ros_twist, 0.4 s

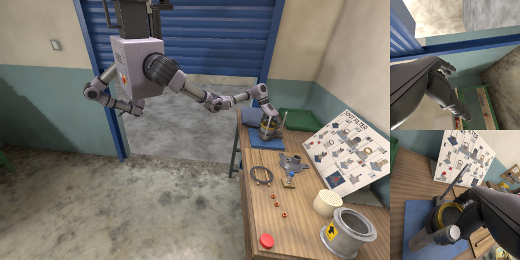R 659 -363 969, 0 0 -100, 18 -98 0, 87, tips 15 -3 125, 25 99 127, 5 99 125, -12 43 56, -28 40 51. L -87 463 889, -83 26 -49, -21 -96 -16, 96, tips 15 12 123, 26 -105 124, 5 -106 125, -16 -106 122, -40 -102 103. Base. Camera -248 -934 1543, 45 71 -54, 85 -52 1

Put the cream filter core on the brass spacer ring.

right_twist: {linear: {x: 0.000, y: -0.002, z: 0.188}, angular: {x: 0.00, y: 0.00, z: 0.00}}
right_gripper: {position: 0.094}
right_thumb: {thumb_x: -0.001, thumb_y: -0.013, thumb_z: -0.003}
right_index: {index_x: 0.000, index_y: 0.012, index_z: -0.003}
right_middle: {middle_x: 0.000, middle_y: 0.008, middle_z: 0.000}
right_ring: {ring_x: 0.000, ring_y: -0.003, ring_z: 0.013}
right_little: {little_x: -0.001, little_y: -0.001, little_z: 0.011}
left_twist: {linear: {x: 0.000, y: 0.000, z: 0.000}, angular: {x: 0.00, y: 0.00, z: 0.00}}
left_gripper: {position: 0.096}
left_thumb: {thumb_x: 0.000, thumb_y: 0.000, thumb_z: 0.000}
left_index: {index_x: 0.000, index_y: 0.000, index_z: 0.000}
left_middle: {middle_x: 0.000, middle_y: 0.000, middle_z: 0.000}
left_ring: {ring_x: 0.000, ring_y: 0.000, ring_z: 0.000}
left_little: {little_x: 0.000, little_y: 0.000, little_z: 0.000}
cmd_vel: {linear: {x: 0.000, y: 0.000}, angular: {z: 0.000}}
